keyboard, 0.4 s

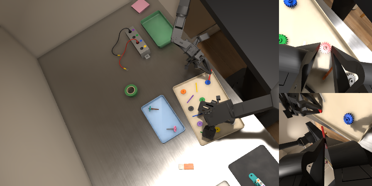R 54 1104 574, 64 49 -58, -28 86 43, 3. L 91 1172 436, 27 81 53, 89 0 -46, 25. Camera 1188, -21 89 41, 97 23 0

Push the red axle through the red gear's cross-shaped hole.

R> d3 f4 w7 k4 q5 j5 x3 L> a8 r31 w22 i7 e13 j9 x10
